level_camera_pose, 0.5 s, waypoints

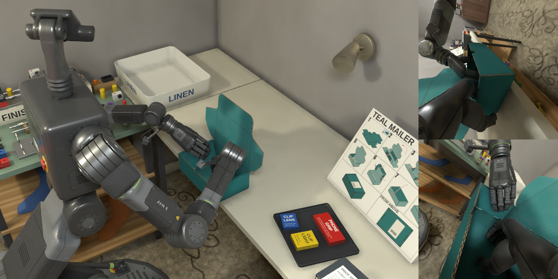R 10 1126 1252, 1 100 1, -29 -1 96, 45, tips 15 17 124, 21 77 125, 4 77 125, -12 77 121, -27 79 109. L -63 1101 1395, 57 73 37, -53 -2 85, 43, tips 15 -26 124, 22 -87 125, 4 -82 125, -13 -84 121, -28 -79 109. Base. Camera 1894, -1 60 80, 100 2 0
R502782563501600501471499596045t500500500i500500500m500500500r500500500l500500500 L484775599557573537447498585043t500500500i500500500m500500500r500500500l500500500 B500500500

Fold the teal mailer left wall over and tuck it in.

R502785562500600502471498596052t500492500i500499500l500501500 L485776599560570539448498585036t500493500i499501500m501501500l500499500
